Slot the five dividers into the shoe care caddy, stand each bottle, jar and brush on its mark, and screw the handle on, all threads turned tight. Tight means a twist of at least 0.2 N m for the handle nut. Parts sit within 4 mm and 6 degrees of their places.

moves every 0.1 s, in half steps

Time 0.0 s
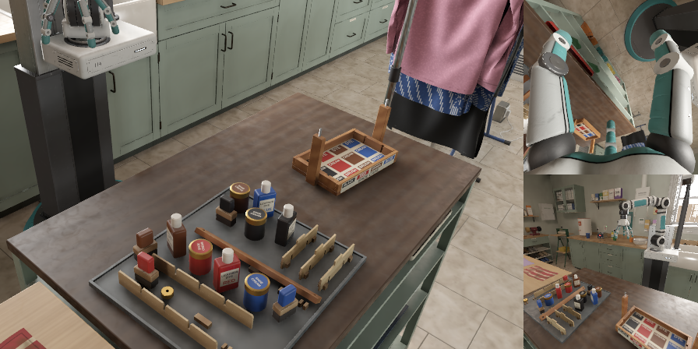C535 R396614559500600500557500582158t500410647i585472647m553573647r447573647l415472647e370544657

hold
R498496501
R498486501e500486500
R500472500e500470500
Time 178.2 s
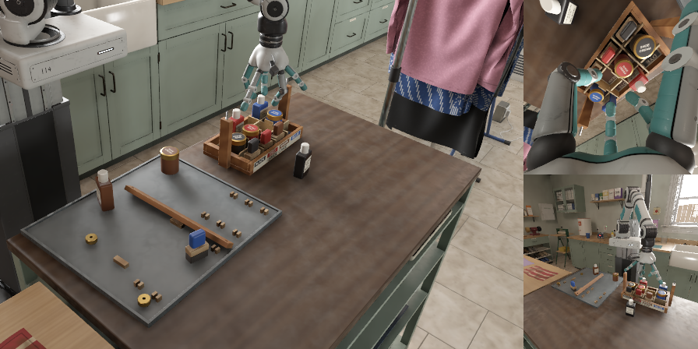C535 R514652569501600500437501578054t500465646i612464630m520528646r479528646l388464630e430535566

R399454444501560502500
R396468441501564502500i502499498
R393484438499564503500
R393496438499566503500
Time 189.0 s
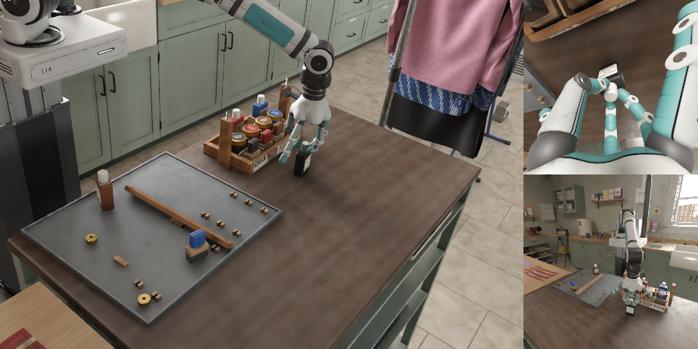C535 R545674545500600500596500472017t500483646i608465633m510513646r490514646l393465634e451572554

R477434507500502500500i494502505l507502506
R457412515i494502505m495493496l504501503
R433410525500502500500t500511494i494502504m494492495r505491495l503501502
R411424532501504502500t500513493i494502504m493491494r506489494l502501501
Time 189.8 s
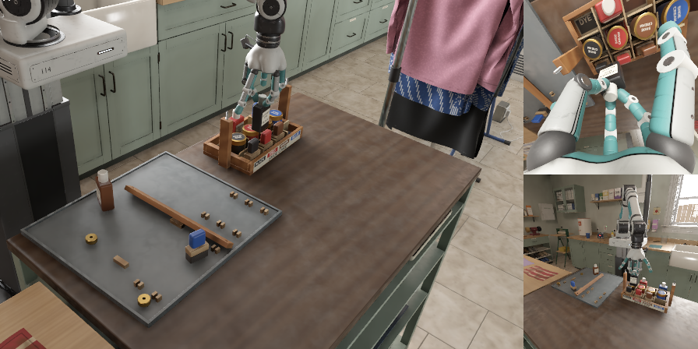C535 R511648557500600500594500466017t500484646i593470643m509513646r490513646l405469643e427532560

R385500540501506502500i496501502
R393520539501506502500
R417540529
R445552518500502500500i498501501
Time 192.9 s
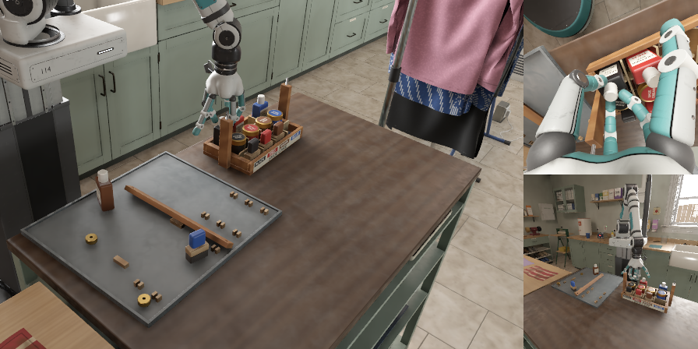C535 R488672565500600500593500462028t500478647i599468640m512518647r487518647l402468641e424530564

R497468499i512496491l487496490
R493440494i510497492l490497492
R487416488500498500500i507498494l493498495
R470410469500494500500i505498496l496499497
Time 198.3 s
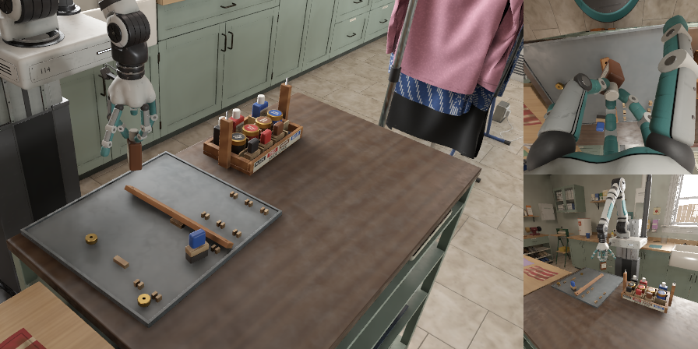C535 R441655512499600499599501486016t500484646i599468640m510514647r491512646l403469641e389513547

R575460590502528499500i494502504l507502504
R576464592502530499500l506502503
R576466592501530497500
R576470592501530497500
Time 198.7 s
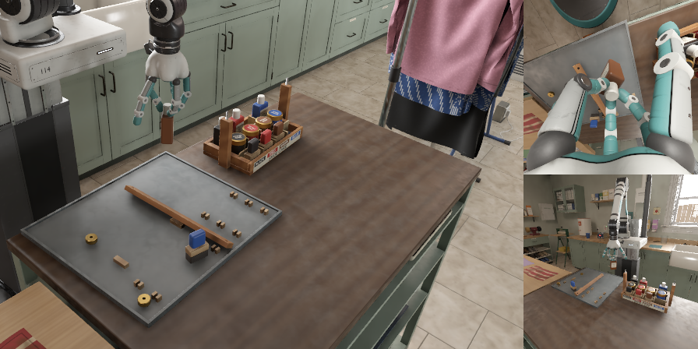C535 R457647533500600499594500465016t500484646i594470644m510514647r491512646l410471644e389512555

R577474594504530498500
R579476593504530498500
R579478593502530499500
R579480593502530499500
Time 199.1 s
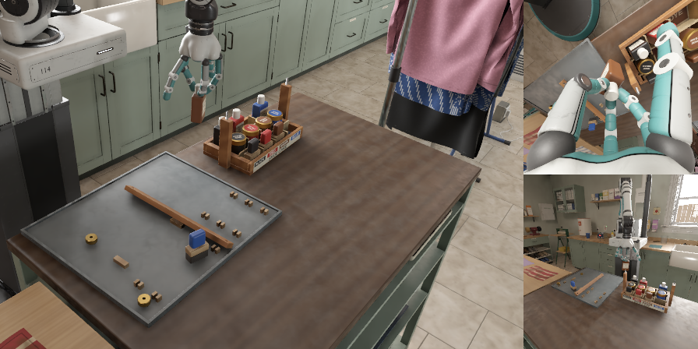C535 R475642554499600499583500444016t500484646i593470644m510514647r491512646l410471644e396513560

R580484595501530497500
R580488595501530497500
R578494596502530499500
R579502593502530499500
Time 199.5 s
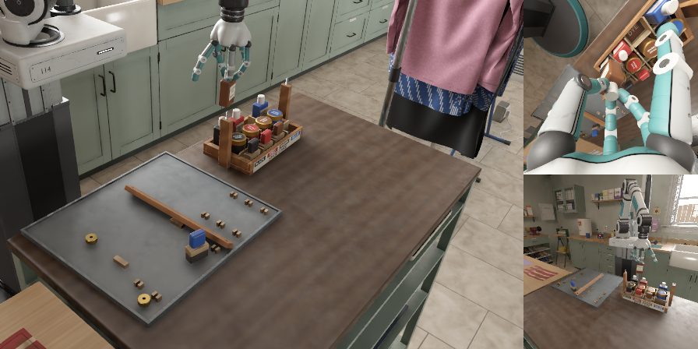C535 R492641575499600499568500427016t500484646i593470644m510513647r491512646l410471644e407518567

R575514590502530499500
R568524582501528497500
R547538558501520497500
R527548534501510497500
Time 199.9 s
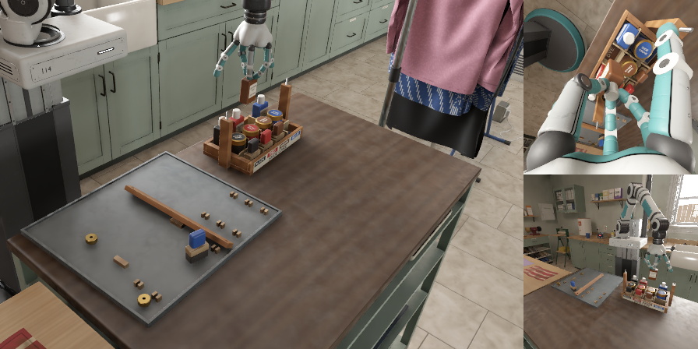C535 R504646590499600499555500416016t500484646i593470644m510513647r491512646l410471644e420528574

R510558513501504497500
R501564502
R497552499502500499500
R497534499
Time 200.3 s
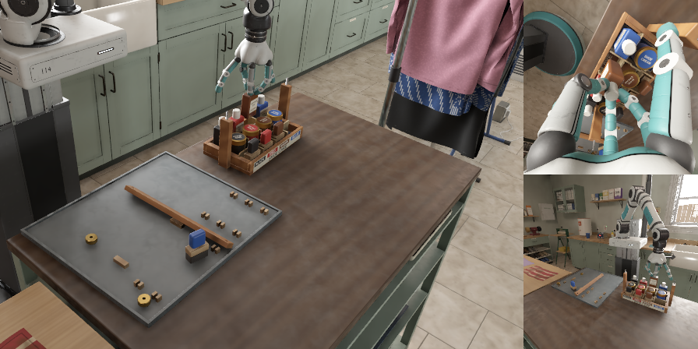C535 R506660592500600500553500415016t500484646i593470644m510513647r491512646l410471644e427534576

R497518499i501500499m493489493r505490494l501500501
R495510498
R496504500
Ri498500501
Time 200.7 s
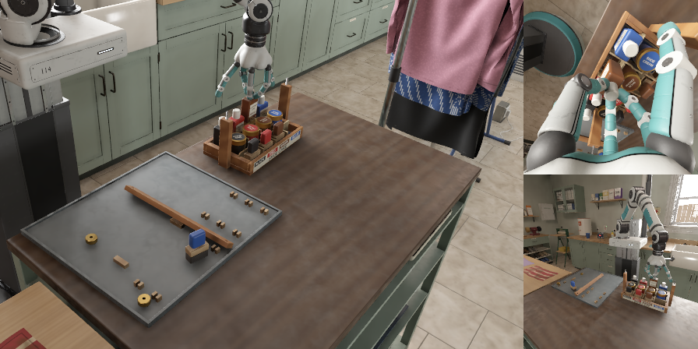C535 R506663592500600500553500415016t500483646i594470643m510513647r491512646l411471645e428535576

hold
R497496499
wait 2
R497496499
hold
R497496497
hold
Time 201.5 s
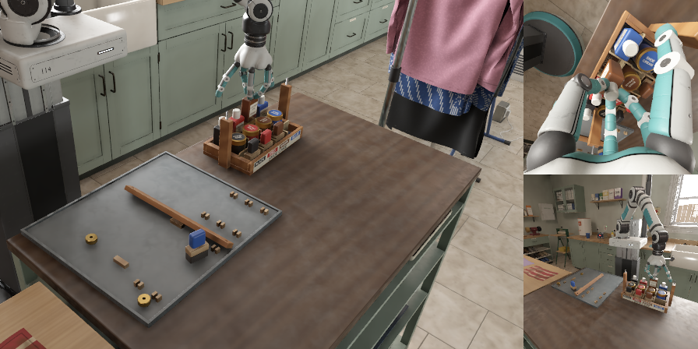C535 R506662592500600500553500415016t500483646i592470644m510513647r491512646l411471645e428535576

hold
hold
R496506502
R494516502
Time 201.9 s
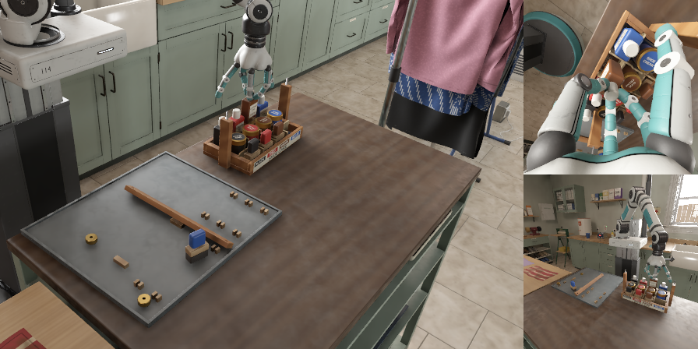C535 R506664592500600500553500415016t500483646i592470644m510513647r491512646l411471645e429535576

R496528502
R498534501
R497532499
R496524500
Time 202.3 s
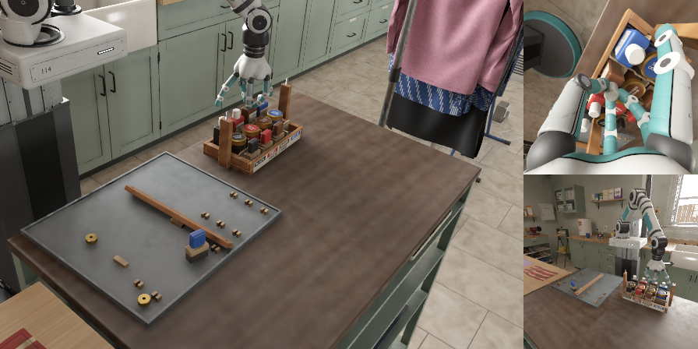C535 R506671592500600500553500415016t500483646i592470644m510513647r491512646l411471645e432539577

R496516500
R498508501t501510495m495492495r504492496
Rt500503499m498497499r501497499
Rt500499500m500501500r500501500
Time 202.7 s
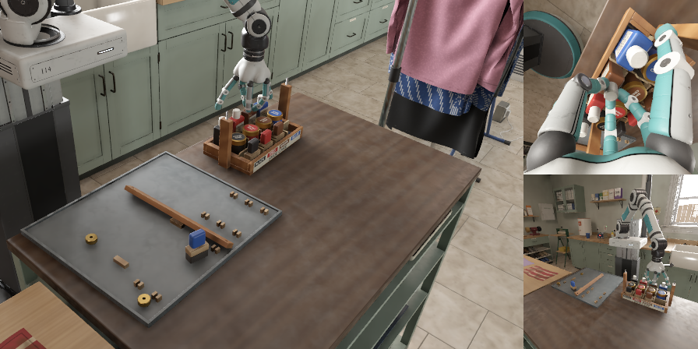C535 R506673592500600500553500415018t500482647i592470644m510514647r490513647l411471645e433540577

Rm501501500
Rt500500499r500501499
Rt500500499r499501499
Rt500497500m502502500r498502500
Rt500495500m503504500r497503500
Rt500496500i501500499m503503500r498503500l498500499
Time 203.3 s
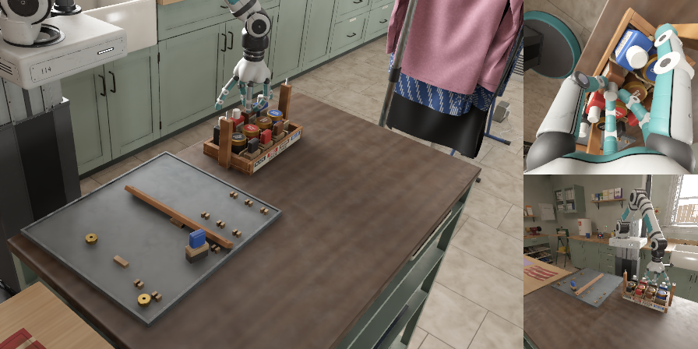C535 R506673592500600500553500415025t500479647i592470644m512517647r489515646l411471645e433540577

R496494500t500499500i511497493r498503500l488496493
R496480500i513496492l484495490
R497460497t500502500i519494486m499499500r500501500l480493485
R496434484t500501500i512496491m499499500l488496491
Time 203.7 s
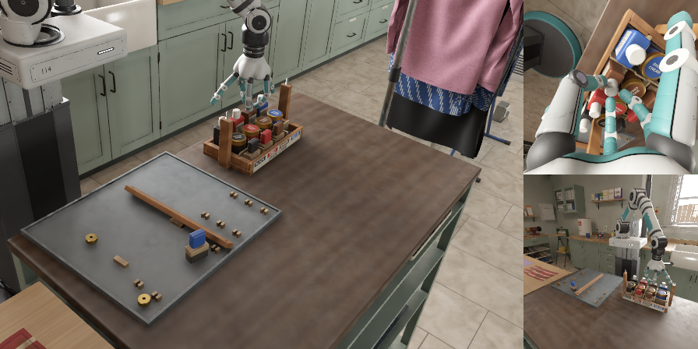C535 R506669592500600500553500415029t500478647i605466636m513518647r487518646l396466636e431538577

R491418467i508497493l492498494
R486420434r500499500l496499497
R481432404500498500500
R476450382500496500500
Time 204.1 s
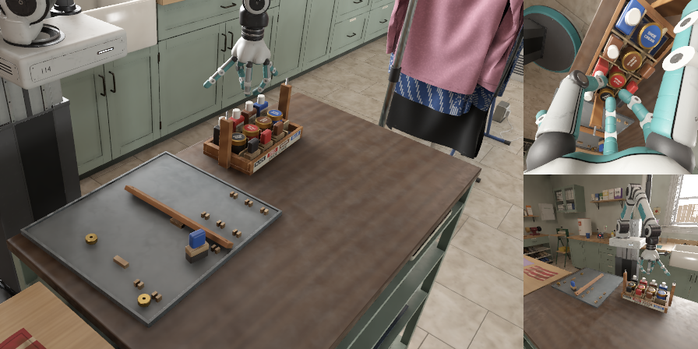C535 R504653578500600500554500416027t500478647i612463630m513517647r487518646l387463629e422528569

R475466374500496500500
R474480372498496501500
R476488372498496501500
R473496371498496501500
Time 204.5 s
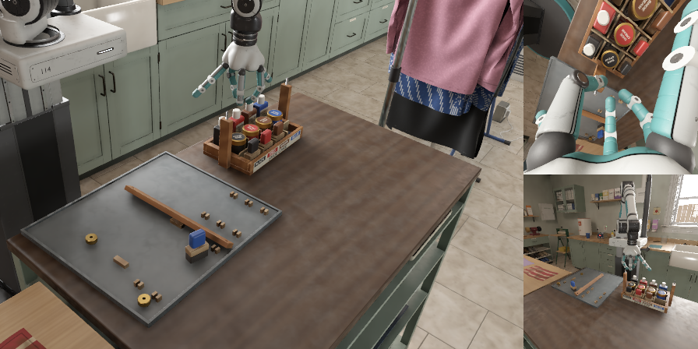C535 R499648551500600501557500418027t500478647i612463630m513517647r487517646l387463629e417524558

R473502371498496501500
R475506370498496501500
R475510370498496501500
R473514371500496500500
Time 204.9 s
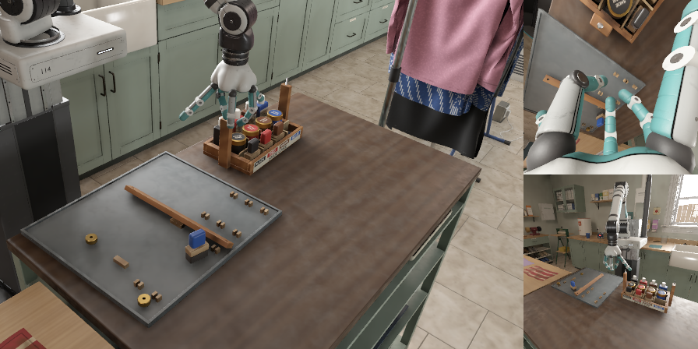C535 R494649522500600501559501419027t500478647i612463630m513517647r487517646l387463629e416526547

R474518372499496498500
R474520372497496499500
R475524374498496501500
R475528374498496501500
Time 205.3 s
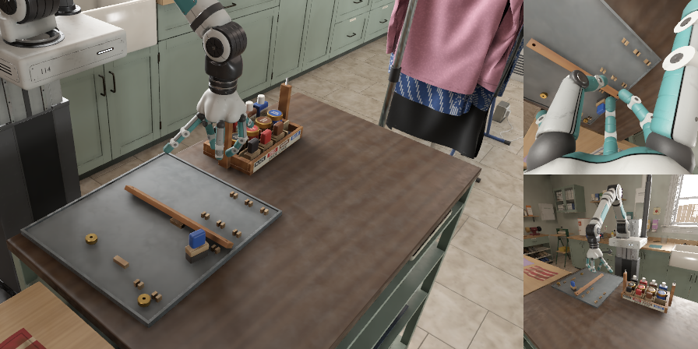C535 R490654494500600501562501421027t500478647i612463630m513517647r487517646l387463629e418531534

R475532374497496499500
R476538376497496499500
R476544382498496501500
R480548398500496500500
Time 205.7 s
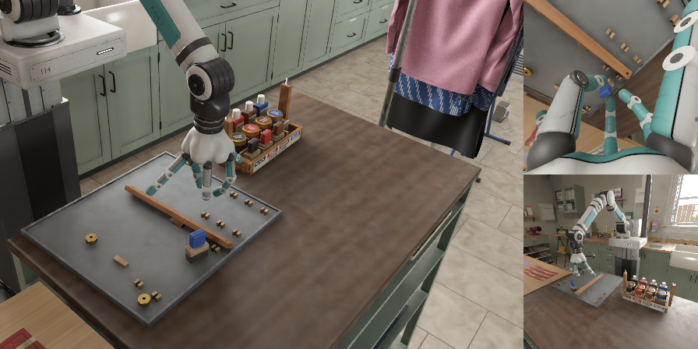C535 R485663467500600501564501423027t500478647i612463630m513517647r487517646l387463629e420542519

R485546420
R488538449497498499500
R494530474
R496520491
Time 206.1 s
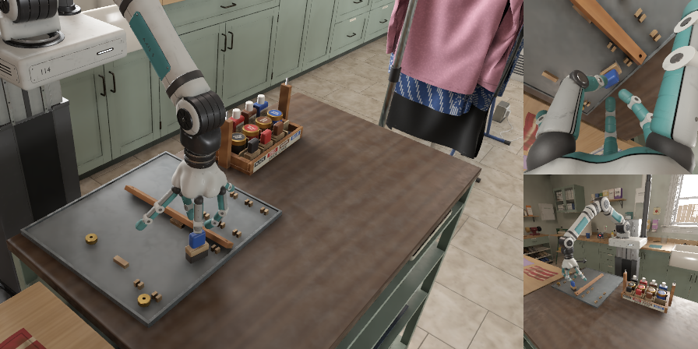C535 R483672454500600501566501425027t500478647i612463630m513517647r487517646l387463629e421551511

R497512497
hold
hold
hold
hold
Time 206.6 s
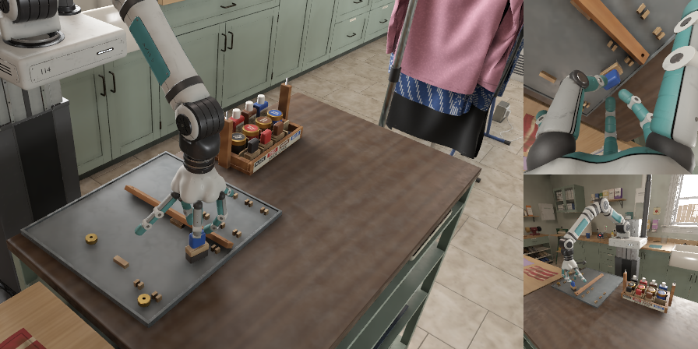C535 R483673453500600500566500425027t500478647i612463630m513517647r487517646l387463629e422552511

hold
R499500503
hold
R499498503
hold
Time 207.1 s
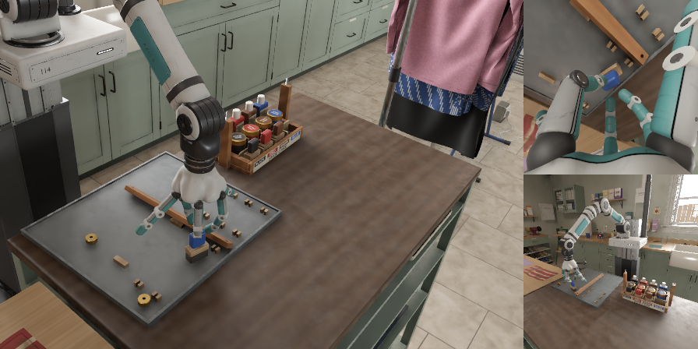C535 R483674454500600500566500425027t500478647i612463630m513517647r487517646l387463629e422552511

hold
R497506499
R497516499
R497524499
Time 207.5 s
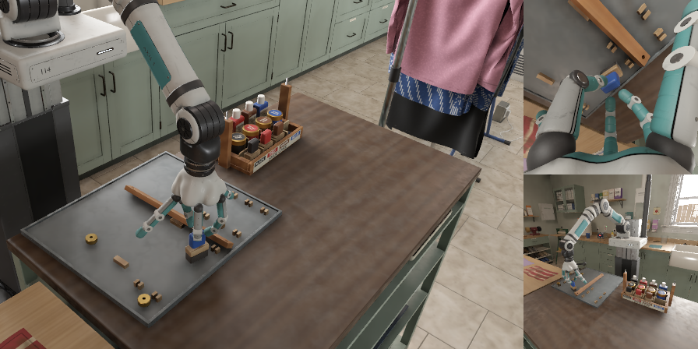C535 R483676454500600500566500425027t500478647i612463630m513517647r487517646l387463629e422553511

R499526498t500502500m499498500r501499500
R498520501t500505500m497496500r503497500
R498508501t500505500m497496500r503497500
Rt500505500m497496500r503496500
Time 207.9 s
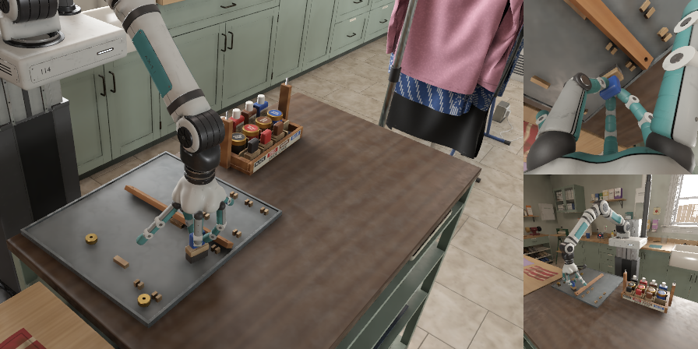C535 R483680453500600500566500425020t500482647i612463630m510514647r489515647l387463629e423556510

Rt500501500m499499500r503496500
Rt500501499m499498499r500499500
Rt500506497i499500500m497495497r502497498l501500501
R496496502t500510495i497501503m495493496r503495496l504501503
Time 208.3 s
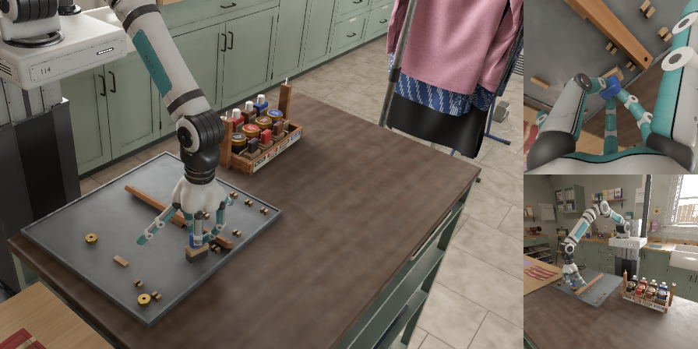C535 R483680453500600500566500425017t500483647i611464631m509514647r491514647l388463630e423556510

R497482503t500513494i494502505m494491495r505492495l507502506
R501464508500496500500i493502505
R511442528500480500500t500511494i493502505l506502505
R519428553500462500500i494502504m496490495l506502505
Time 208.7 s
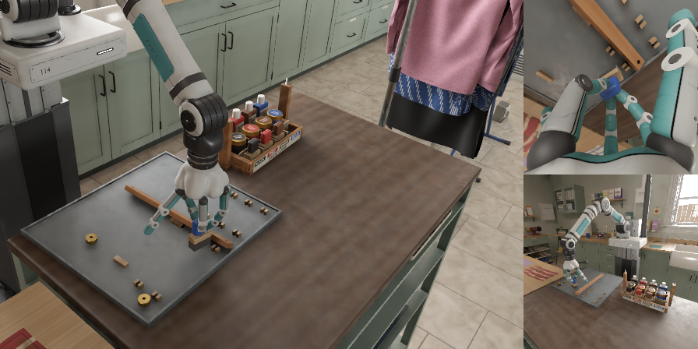C535 R485671458500600500573500432016t500484647i603466637m508514647r491514646l395466636e422551512

R529426577500446500500i494502504l506502505
R537432595500432500500i494502504l506502504
R541442606500424500500i494502504l503501502
R543450612503422501500i493502504r503492496l502501501
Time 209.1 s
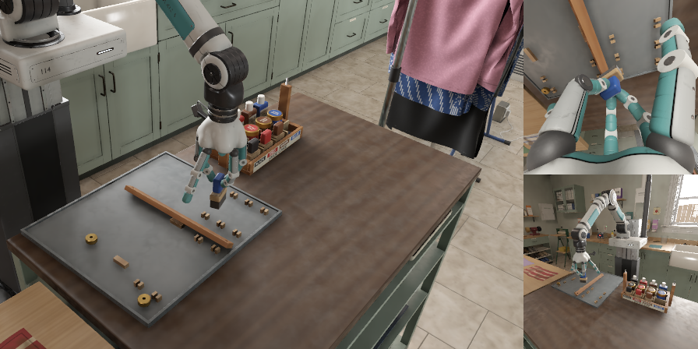C535 R493657479500600499597500478016t500484647i596469642m508513647r491513646l401468640e421539525

R544458614503420501500i495502503m497490495l503501502
R544464614500418500500
R544468614500416500500i497501501l503501502
R543472616503416501500
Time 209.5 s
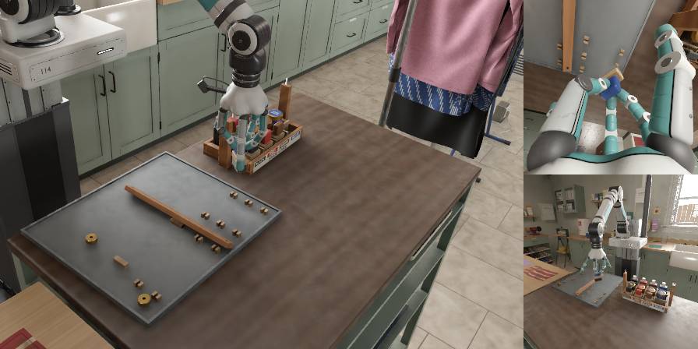C535 R503650504500600499592500539016t500484647i590470645m509513647r491513646l404469642e423534538

R545476616503416501500
R545478616502416499500
R546484617502416499500
R546488617502416499500
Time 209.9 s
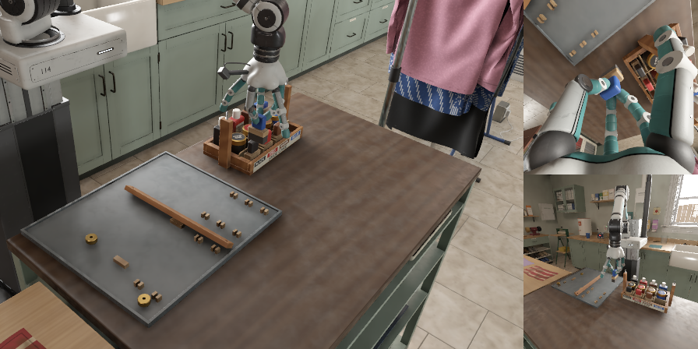C535 R513646530499600500550500587016t500484647i590471645m509513647r491513646l405469643e426533549

R546492617500414500500
R544496618500414500500i499501500m497490495r502491496
R546502617502416499500
R545506616502416499500
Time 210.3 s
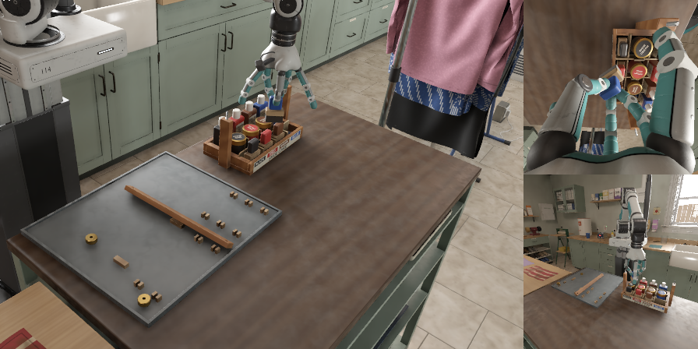C535 R524646557499600500487500599016t500484647i589471645m509513647r491513646l405469643e432537559

R545514616502416499500
R542524615502416499500
R542538608502422499500
R537550597502430499500
